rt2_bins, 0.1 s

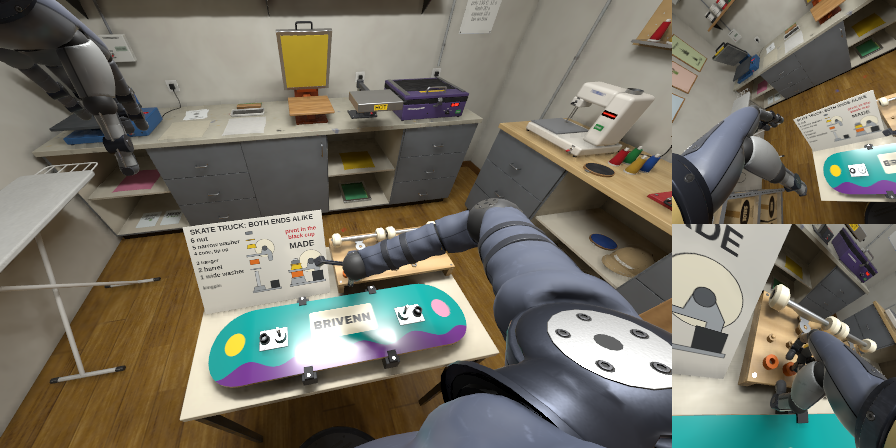R 514 -300 932, 0 0 -100, 81 -59 0, 21, tips 16 22 106, 17 72 108, 6 44 75, -10 40 66, -21 39 60. L 467 49 1504, 0 0 -100, -100 0 0, 96, tips 15 12 123, 21 -106 124, 4 -106 125, -13 -107 122, -28 -104 102. Base. Camera 122 -38 1629, 64 -33 -70, -46 -89 0

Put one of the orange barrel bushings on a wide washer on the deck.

0 132 129 127 128 128 127 199 128 128 128 128 128 128 128 128 128 128 128 128 128 128 128 128 128 128 128 128 128 0 128 128 128 128 128 128 128 128 128 128 128 128 128 128 128 128 128 128
